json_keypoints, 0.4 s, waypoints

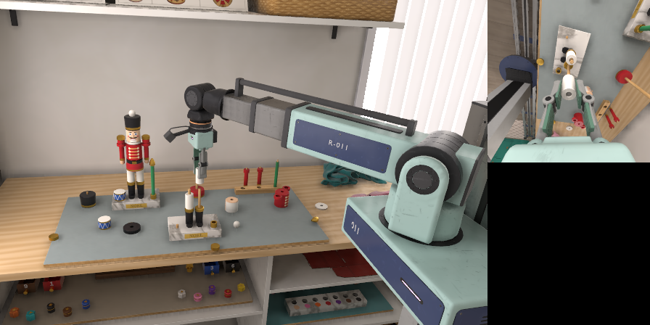R 443 -479 219, 0 -1 -100, 26 -97 0, 24. Base. Camera 585 594 705, -23 -89 -38, -97 23 6
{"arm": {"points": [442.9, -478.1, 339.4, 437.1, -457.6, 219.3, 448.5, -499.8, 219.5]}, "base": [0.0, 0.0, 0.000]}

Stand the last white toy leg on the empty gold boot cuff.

{"arm": {"points": [442.9, -477.0, 309.4, 440.3, -468.1, 189.3, 445.4, -487.4, 189.4]}}
